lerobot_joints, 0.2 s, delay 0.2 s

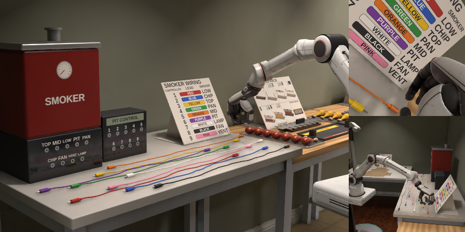R joints 6 41 71 -9 33 -28, 855 -76 68, 5 -22 -98, 98 17 1, 6, tips 24 47 155, 25 86 157, 9 62 105, -14 57 93, -31 57 83. Torso joints 494. Base. Camera -869 1370 522, 83 -52 -18, -53 -85 0
{"j1.pos": 5.7, "j2.pos": 40.9, "j3.pos": 71.3, "j4.pos": -8.9, "j5.pos": 32.9, "j6.pos": -27.9, "grip.pos": 4, "thumb_x.pos": 24.2, "thumb_y.pos": 46.9, "thumb_z.pos": 154.8, "index_x.pos": 25.2, "index_y.pos": 86.3, "index_z.pos": 156.5, "middle_x.pos": 8.8, "middle_y.pos": 61.9, "middle_z.pos": 105.0, "ring_x.pos": -13.8, "ring_y.pos": 56.8, "ring_z.pos": 93.1, "little_x.pos": -30.8, "little_y.pos": 56.7, "little_z.pos": 82.9, "t1.pos": 494.0, "forward.pos": 0.0, "left.pos": 0.0, "turn_left.pos": 0.0}

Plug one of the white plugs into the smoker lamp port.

{"j1.pos": 6.8, "j2.pos": 26.9, "j3.pos": 82.5, "j4.pos": -3.8, "j5.pos": 37.5, "j6.pos": -23.1, "grip.pos": 4, "thumb_x.pos": 24.1, "thumb_y.pos": 47.0, "thumb_z.pos": 154.8, "index_x.pos": 25.2, "index_y.pos": 86.5, "index_z.pos": 156.3, "middle_x.pos": 8.4, "middle_y.pos": 61.6, "middle_z.pos": 104.8, "ring_x.pos": -13.8, "ring_y.pos": 57.3, "ring_z.pos": 93.7, "little_x.pos": -30.3, "little_y.pos": 55.0, "little_z.pos": 84.6, "t1.pos": 493.8, "forward.pos": 0.0, "left.pos": 0.0, "turn_left.pos": 0.0}
